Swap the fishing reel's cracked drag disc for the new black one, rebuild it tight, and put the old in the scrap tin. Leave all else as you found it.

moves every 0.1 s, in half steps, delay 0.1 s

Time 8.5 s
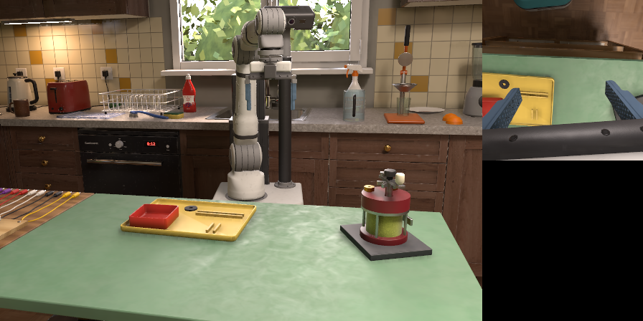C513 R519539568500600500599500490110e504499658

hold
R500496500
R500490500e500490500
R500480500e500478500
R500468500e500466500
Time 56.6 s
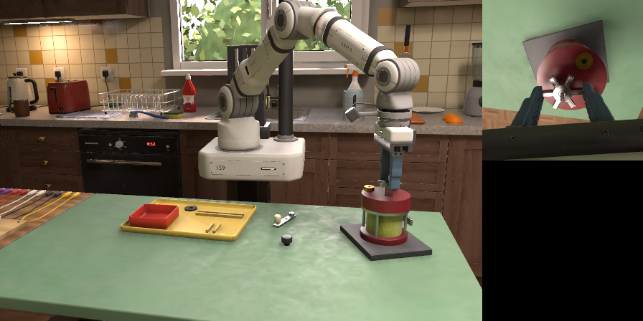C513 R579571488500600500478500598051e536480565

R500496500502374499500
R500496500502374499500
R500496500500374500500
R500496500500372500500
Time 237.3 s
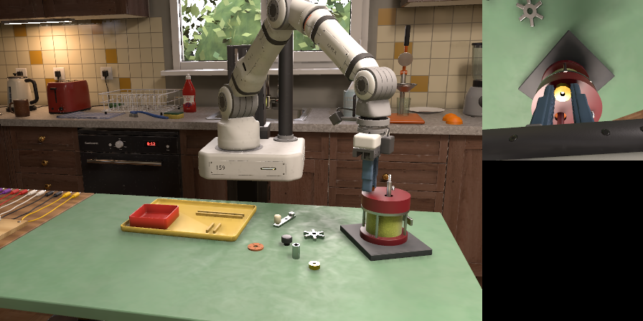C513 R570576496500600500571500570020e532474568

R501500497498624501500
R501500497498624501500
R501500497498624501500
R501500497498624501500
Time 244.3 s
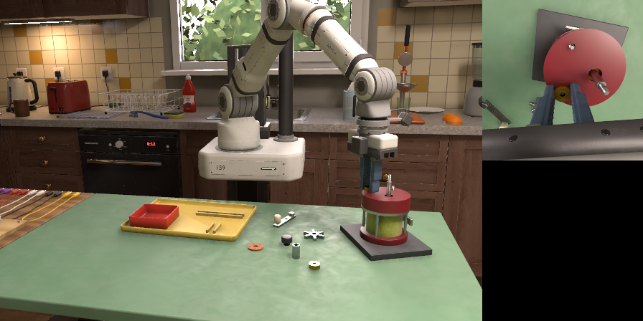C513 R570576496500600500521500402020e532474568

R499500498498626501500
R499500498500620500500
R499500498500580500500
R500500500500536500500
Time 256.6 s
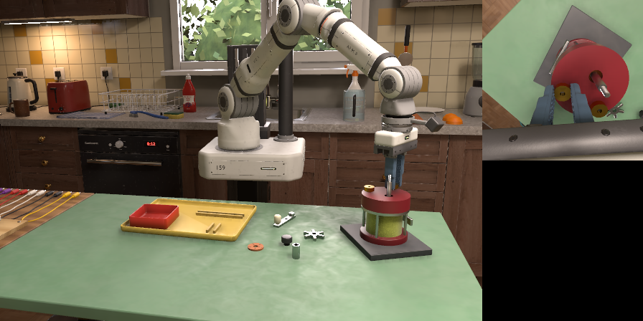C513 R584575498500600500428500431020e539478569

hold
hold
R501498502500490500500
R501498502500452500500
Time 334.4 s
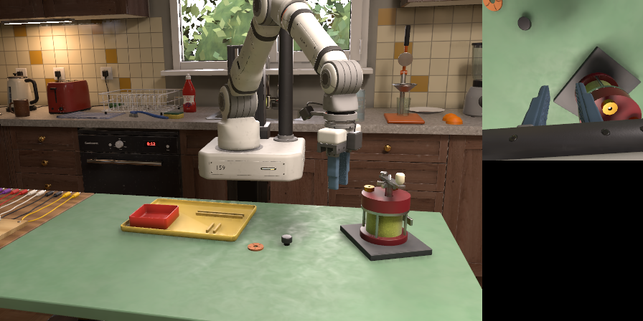C513 R546575490500600500553500585034e519471566

R406574505500422500500
R412570504500426500500
R433562503500440500500
R453548501500456500500
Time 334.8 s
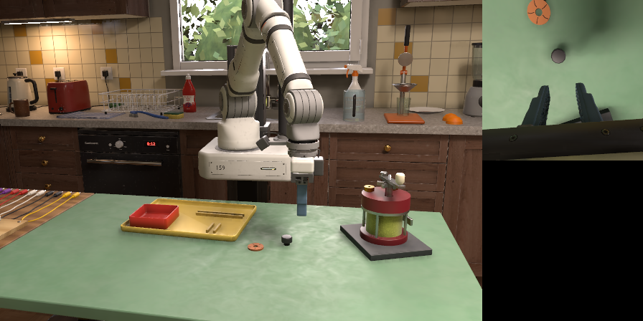C513 R528590490500600500503500600034e512474561

R477526501498476501500
R491508501
hold
R500498500500500500500
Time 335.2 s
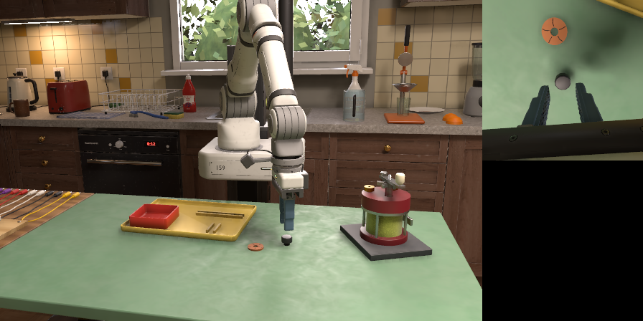C513 R523595491500600500488500599034e511475560

hold
hold
R501514502
R501530502
R500538500
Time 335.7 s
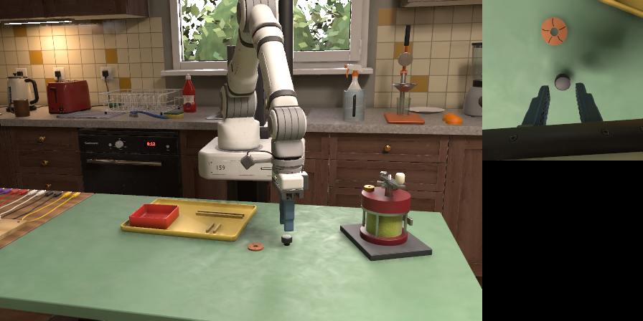C513 R523596491500600500488500599034e511476559

R499532498
R498524501
R500516500
hold
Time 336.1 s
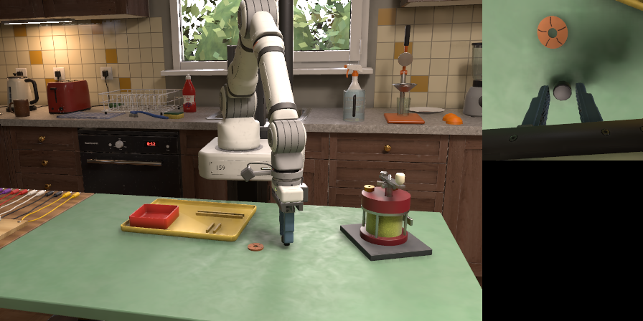C513 R523603491500600500488500599034e511480556

R500502500
hold
R501500502500500500467
hold
hold
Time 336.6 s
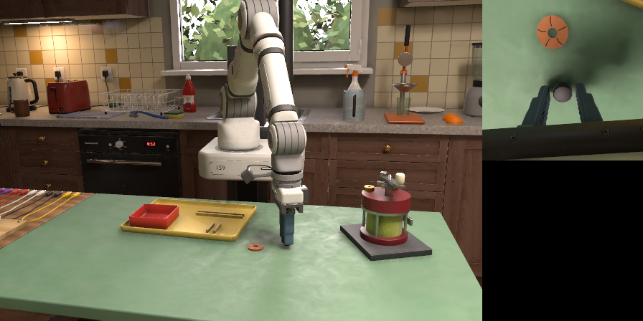C513 R523603491500600500488500599031e511480556

hold
hold
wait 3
R500486500
R500468500500494500500
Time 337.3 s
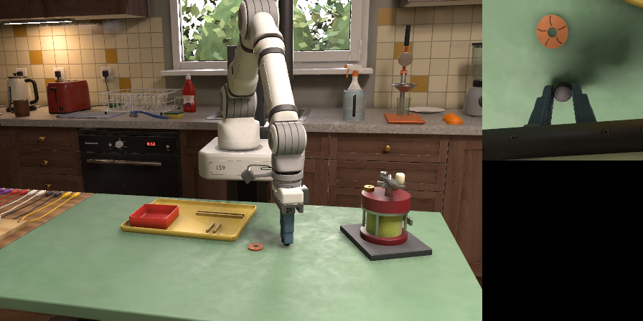C513 R523603491500600500488500599024e511480556

R507432500500470500500
R516406499500444500500
R535390499500428500500
R551394498500422500500
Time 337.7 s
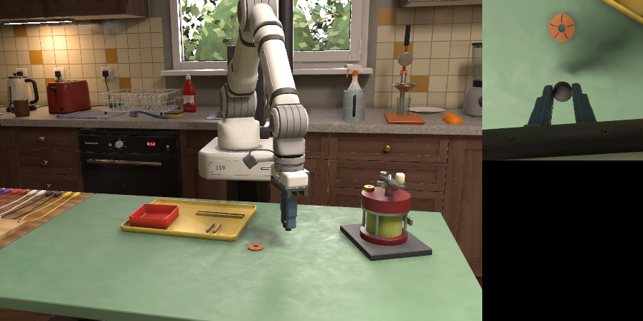C513 R525589490500600500463500593024e512471563

R572402497502420499500
R585414495502420499500
R597426495500420500500
R604438495500420500500
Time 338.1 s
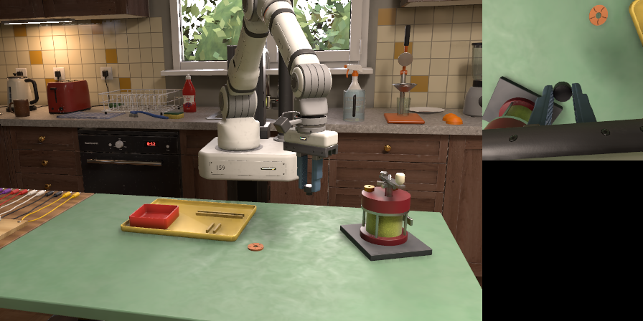C513 R538571490500600500423500564024e516468568

R609448496500422500500
R614458496502422499500
R615472498502422499500
R609484496499426498500
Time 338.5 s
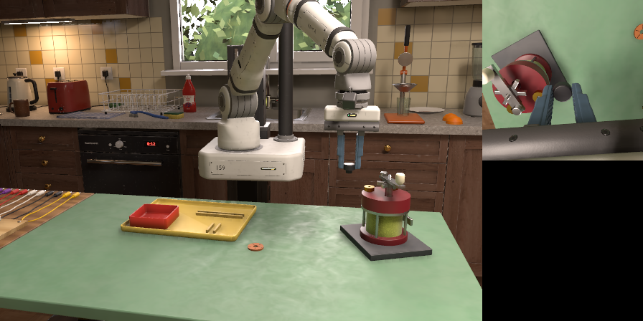C513 R563559489500600500400500507024e528472568

R586502497499442498500
R557514499500458500500
R528514499500478500500
hold
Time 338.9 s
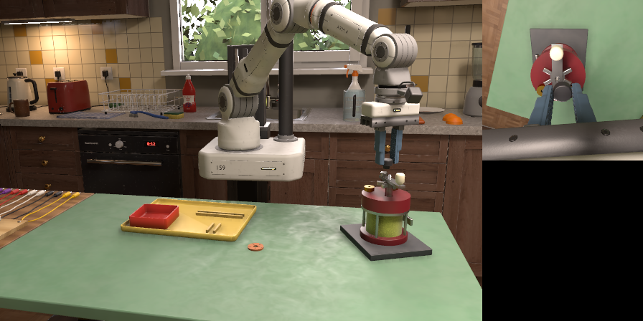C513 R578560489499600500405499469024e535478567

hold
hold
hold
R500508500
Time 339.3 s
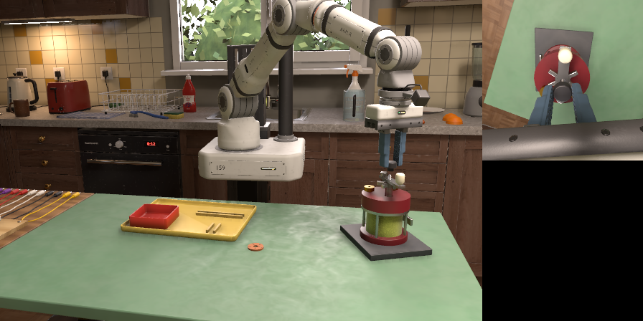C513 R579560488500600500405500468024e535478567

R499516498
R499520498
R500518500
hold
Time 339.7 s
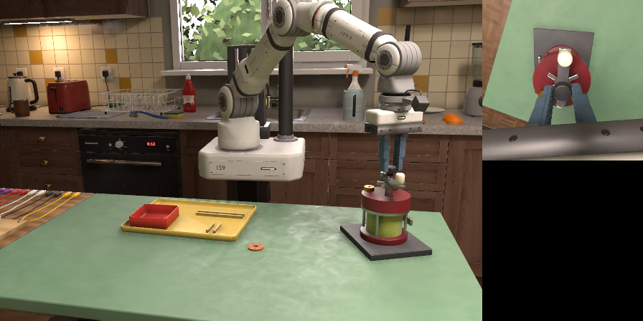C513 R579563488500600500405500468024e536479566

hold
R500500500
hold
R500500500500508500500
R500500500500546500500
R500500500500590500500
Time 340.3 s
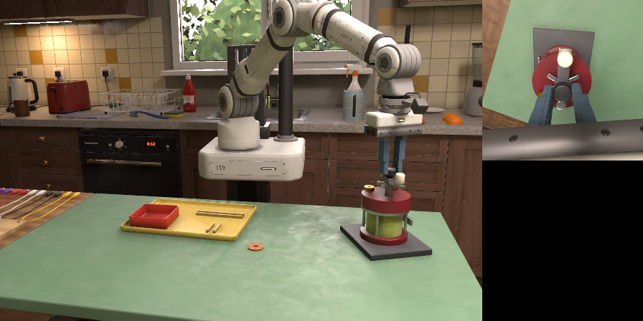C513 R579564488500600500404500473024e536479566

R500500500500614500500
R500500500500620500500
R500500500498620501500
R500500500498620501500
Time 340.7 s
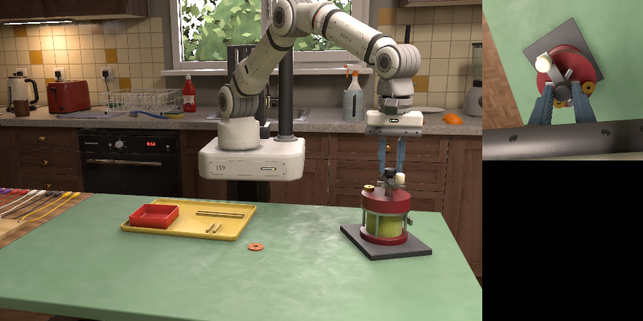C513 R579564488500600500413500549024e535479566

R500500500498620501500
R500500500500620500500
R500500500500620500500
R499500498498620501500
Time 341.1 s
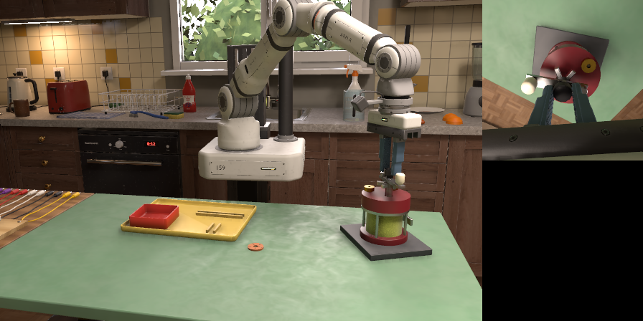C513 R579564488500600500478500597024e535479566

R499500498498622501500
R499500498498622501500
R499500498498620501500
R499500498498620501500
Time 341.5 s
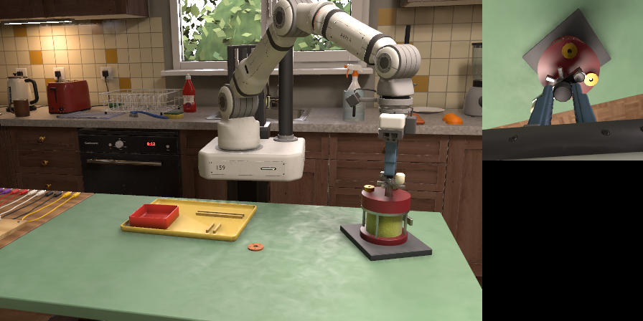C513 R579564488500600500558500581024e535479566

R499500498498620501500
R499500498498620501500
R499500498498620501500
R499500498498620501500
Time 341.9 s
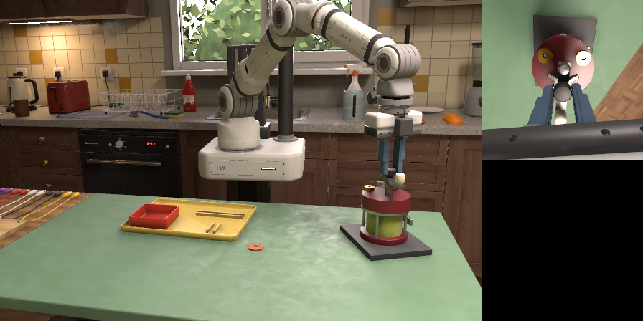C513 R579564488501600500599499511024e535479566

R499500498499620503500
R499500498499622503500
R499500498499622503500
R499500498498620501500
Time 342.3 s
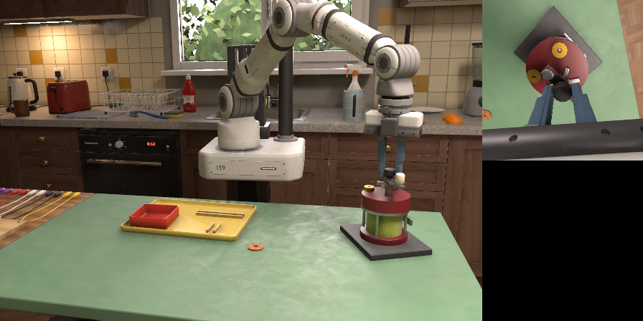C513 R579564488500600500574500433024e535479566

R499500498498620501500
R499500498498620501500
R499500498498620501500
R499500498500620500500
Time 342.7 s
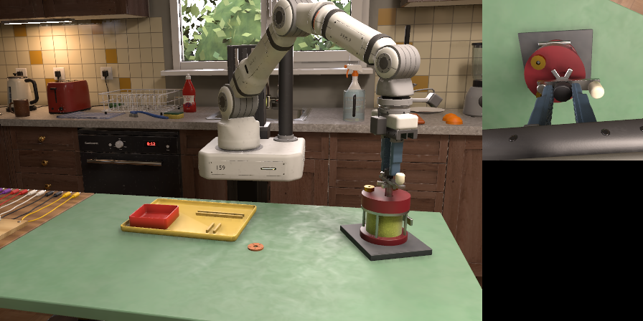C513 R579564488500600500499500400024e535479566

R499500498500620500500
R499500498498614501500
R499500498498574501500
R499500498500530500500
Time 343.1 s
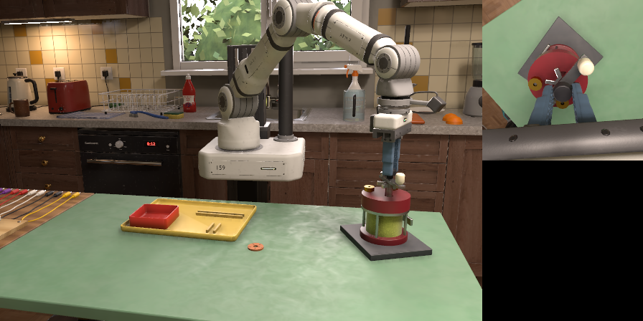C513 R579564488500600500428500431024e535479566

hold
hold
R499500498500500500510
R499500498500500500509
hold
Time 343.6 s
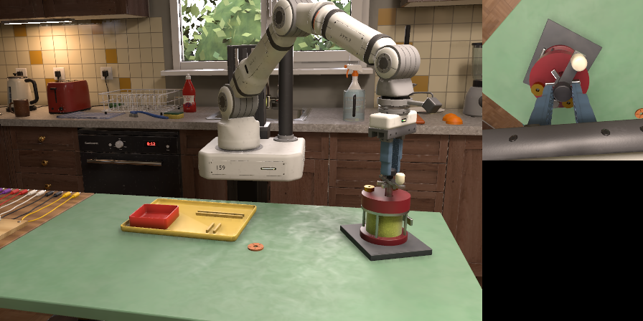C513 R579564488500600500424500435024e535479566

hold
R501498502500492500500
R499498503500452500500
R500500500500408500500
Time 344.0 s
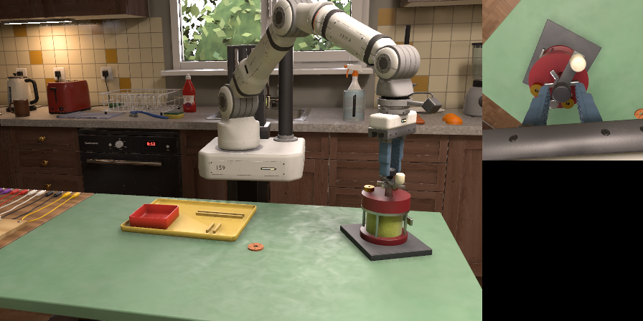C513 R579564488500600500425500434033e535479566

R500500500500382500500
R500500500500378500500
R501498502500378500500
R501500502500378500500
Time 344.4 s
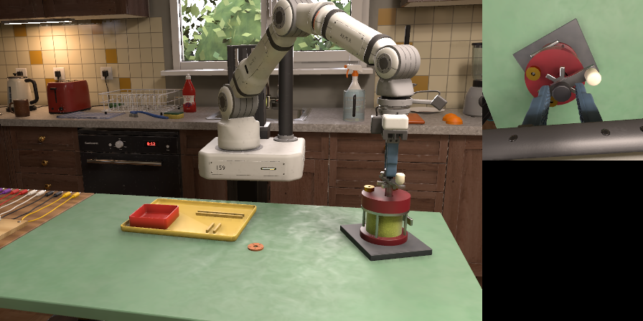C513 R579564488500600500498500400033e535479566

R500500500500378500500
R498500501502378499500
R498498501502378499500
R500500500500378500500
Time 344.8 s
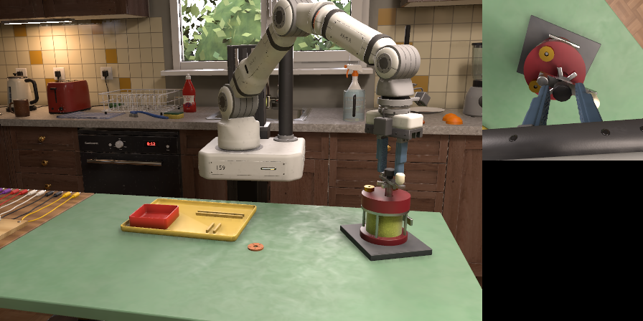C513 R579564488500600500574500433033e535479566

R500500500500378500500
R500500500500378500500
R500500500500378500500
R500500500500376500500
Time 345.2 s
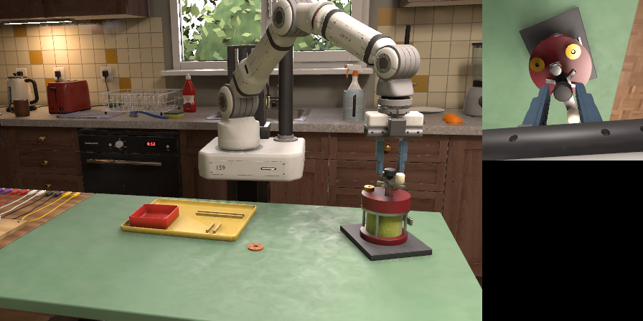C513 R579564488500600500599500512033e535479566

R501498502500376500500
R500498500500378500500
R500500500500378500500
R500500500500378500500
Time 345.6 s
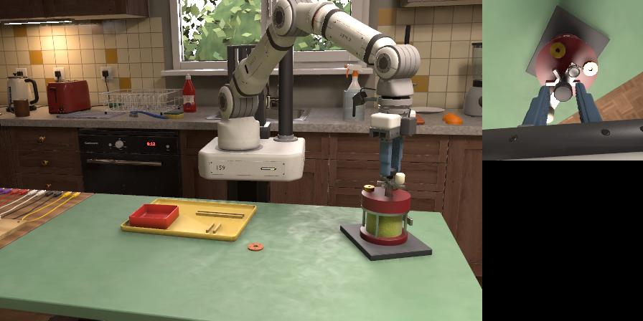C513 R579564488500600500556500583033e535479566

R500500500500378500500
R500498500500378500500
R500500500500378500500
R500500500500386500467
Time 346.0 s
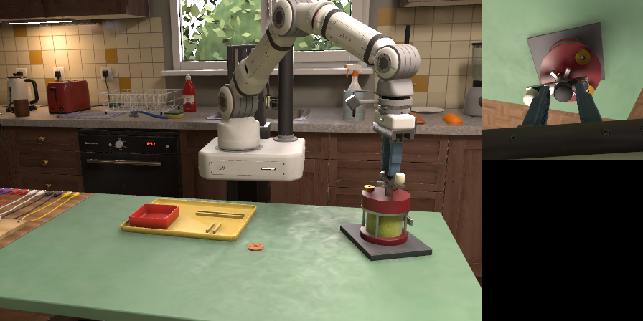C513 R579564488500600500474500597033e535479566

R500500500500424500500
hold
hold
hold
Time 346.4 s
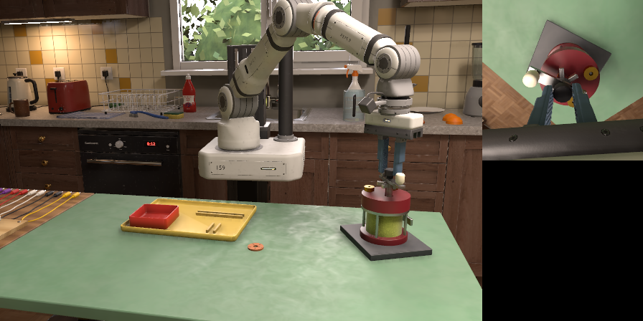C513 R579564488500600500435500576024e535479566

R500498500500500500500
R500498500500508500500
R500498500500548500500
R500500500500592500500
R500500500500616500500
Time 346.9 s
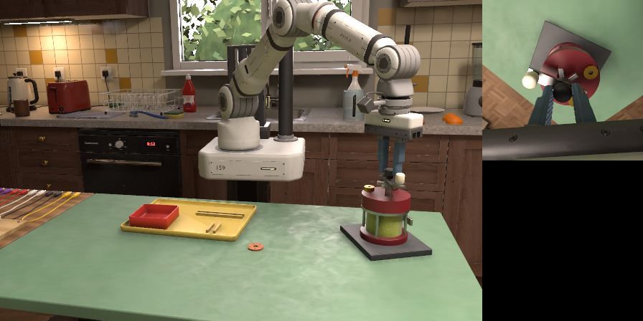C513 R579564488500600500453500588024e535479566

R500500500500622500500
R500500500500622500500
R500500500498622501500
R502500499498622501500
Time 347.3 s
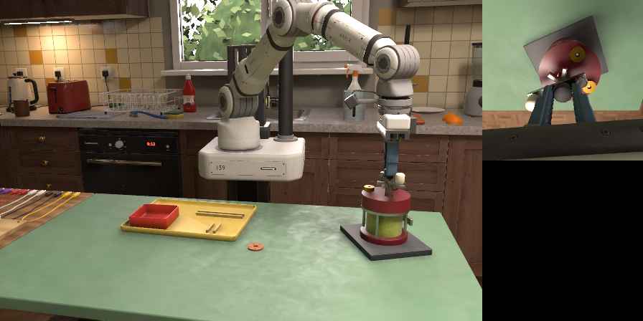C513 R579564488500600500534500594024e535479566

R501500497500622500500
R501500497500622500500
R499500498498624501500
R499500498498624501500
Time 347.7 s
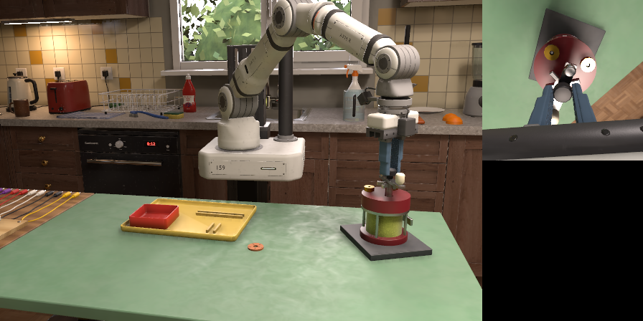C513 R579564489500600500589500546024e535479566

R499500498498622501500
R499500498499622503500
R499500498501622502500
R499500498501622502500
